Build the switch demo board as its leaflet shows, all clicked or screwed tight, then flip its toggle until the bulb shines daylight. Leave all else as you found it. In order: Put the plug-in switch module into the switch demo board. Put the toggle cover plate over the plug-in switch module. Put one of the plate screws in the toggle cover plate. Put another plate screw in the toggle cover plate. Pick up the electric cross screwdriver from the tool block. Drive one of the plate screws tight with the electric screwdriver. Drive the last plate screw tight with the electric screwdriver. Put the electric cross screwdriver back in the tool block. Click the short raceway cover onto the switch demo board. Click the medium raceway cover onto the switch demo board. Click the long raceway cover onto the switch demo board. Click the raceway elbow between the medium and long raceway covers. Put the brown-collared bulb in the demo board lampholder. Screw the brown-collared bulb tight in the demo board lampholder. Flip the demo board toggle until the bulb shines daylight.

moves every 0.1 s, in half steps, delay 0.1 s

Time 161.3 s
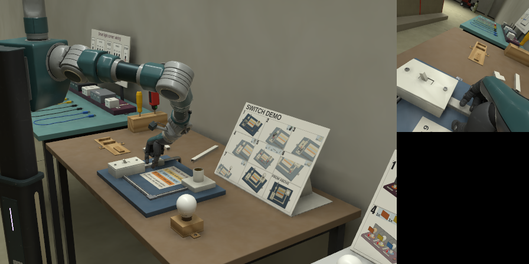C518 R456665672474596489445494583016t515525625i516567624m507543574r490540566l479539560e485569596

R498516492i498504502
R500506492
R500488496
R500468504498496494500t500498500i499505501
R497454520507490484500i500502500
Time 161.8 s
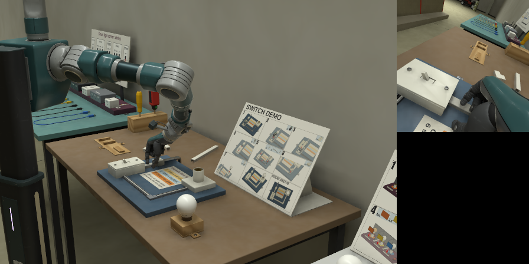C518 R456663671474596488445496583018t515525625i514571626m507543574r490540566l479539560e484567594

R496456532515484477500t500498500i501500499
R495472544524476469500
R499488552532470464500
R499498558536468462500
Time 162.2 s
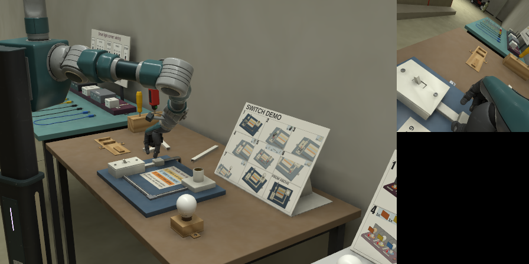C518 R457656677491600496435497576020t515523625i515572625m507543574r490540566l479539560e484566594

R500502562538468464500
R500506566540464468500e510518527
R502508568540462472500
R506508576539460478500
